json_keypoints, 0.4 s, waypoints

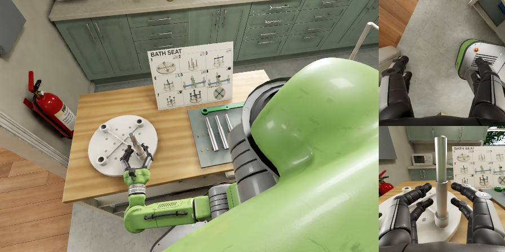R 467 -91 950, 85 -53 0, -53 -85 1, 38, tips 18 -27 147, 18 26 146, -18 27 147, -18 -27 146. L 173 461 735, 0 0 -100, 14 -99 0, 126, tips 18 74 147, 18 -74 147, -18 -74 147, -18 74 147. Base. Head -40 57. Camera 85 -44 1630, 41 -35 -84, -64 -76 0
{"right": {"points": [364.8, -27.2, 950.3, 481.8, -66.3, 950.1, 451.4, -115.1, 950.8], "thumb": [18.4, -27.1, 146.9], "index": [18.4, 26.4, 146.1], "middle": [-18.4, 26.8, 146.9], "ring": [-18.4, -27.2, 146.3]}, "left": {"points": [173.8, 460.7, 855.2, 183.4, 388.4, 735.1, 163.6, 533.2, 735.3], "thumb": [18.4, 74.0, 146.6], "index": [18.4, -74.1, 146.6], "middle": [-18.4, -74.1, 146.5], "ring": [-18.4, 74.0, 146.6]}, "base": [0.0, 0.0, 0.000], "head": [-0.700, 1.001]}

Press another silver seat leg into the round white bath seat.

{"right": {"points": [325.7, -9.8, 985.5, 442.3, -49.6, 978.1, 411.7, -98.0, 978.7], "index": [18.4, 26.7, 146.1], "middle": [-18.4, 26.7, 147.0], "ring": [-18.4, -26.5, 146.2]}, "left": {"points": [173.6, 460.5, 855.2, 183.3, 388.5, 735.0, 163.5, 533.2, 735.4]}, "base": [0.0, 0.1, 0.000]}
